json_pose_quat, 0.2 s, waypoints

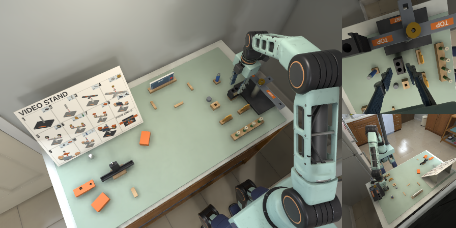R 534 -232 115, 0 0 -100, -100 1 0, 47. Base. Camera 169 357 987, 40 -25 -88, -52 -85 0
{"arm": {"position": [0.534, -0.232, 0.115], "rotation": [0.001, 0.703, -0.712, 0.001], "gripper": 0.047}, "base": [0.000, 0.000, 0.000]}

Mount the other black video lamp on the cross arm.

{"arm": {"position": [0.535, -0.232, 0.105]}}
